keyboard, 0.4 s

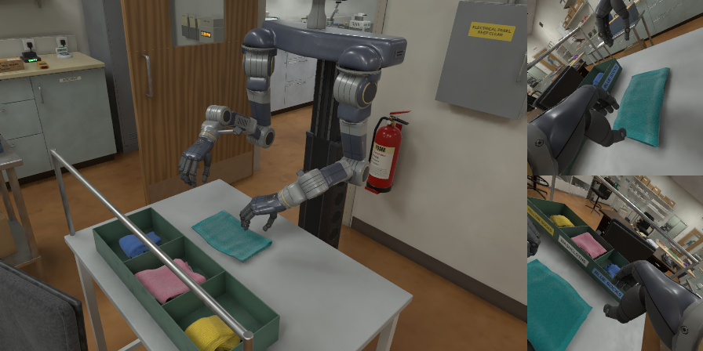R -190 617 1129, -4 97 -23, -51 -21 -83, 43, tips 15 18 124, 21 76 125, 4 76 125, -12 76 121, -27 78 109. L 4 693 998, -21 97 9, 97 22 -12, 41, tips 15 -19 125, 21 -75 125, 4 -75 125, -13 -76 122, -27 -77 109. Base. Camera 794, 2 46 89, 100 -4 0

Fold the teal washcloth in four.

R> a27 r26 s16 i3 q3 L> a5 f10 s4 k3 e14 l2
